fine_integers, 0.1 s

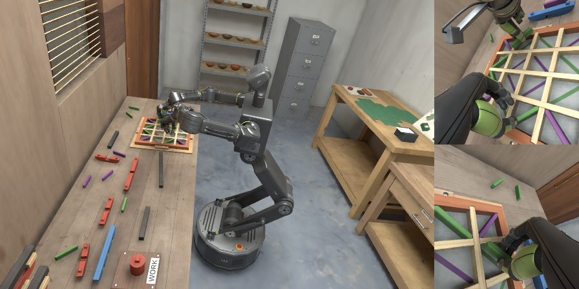R 606 -160 59, -3 -12 -99, 87 -48 3, 6, tips 15 35 124, 23 58 125, 6 56 125, -10 43 57, -21 41 52. L 495 39 94, -2 0 -100, -84 55 2, 17, tips 15 -31 125, 23 -63 126, 6 -63 125, -10 -40 66, -22 -39 60. Base. Camera 106 1431 984, 6 -84 -54, -98 -16 14
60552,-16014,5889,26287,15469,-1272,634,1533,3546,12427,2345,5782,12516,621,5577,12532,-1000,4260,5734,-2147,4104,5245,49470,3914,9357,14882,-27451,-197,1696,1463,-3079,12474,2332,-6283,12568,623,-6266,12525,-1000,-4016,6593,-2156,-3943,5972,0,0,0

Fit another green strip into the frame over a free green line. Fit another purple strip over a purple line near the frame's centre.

60539,-15963,5247,26290,15472,-1288,0,1467,4240,12229,2303,5548,12447,594,5168,12357,-1010,4285,5714,-2106,4102,5247,49472,3931,9357,14885,-27456,-206,1682,1455,-3092,12474,2378,-6343,12585,623,-6292,12554,-1006,-4005,6538,-2100,-3920,5902,-7,13,2
